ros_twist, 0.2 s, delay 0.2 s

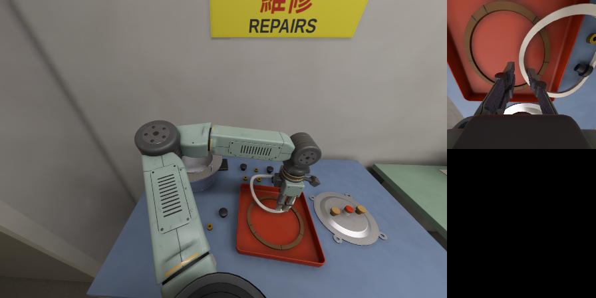R 543 -228 75, 0 -1 -100, 99 -16 0, 26. Base. Camera 243 -4 561, 79 -4 -61, -5 -100 0

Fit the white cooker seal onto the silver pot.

twist: {linear: {x: -0.001, y: 0.010, z: 0.000}, angular: {x: 0.00, y: 0.00, z: 0.00}}
gripper: {position: 0.026}
cmd_vel: {linear: {x: 0.000, y: 0.000}, angular: {z: 0.00}}
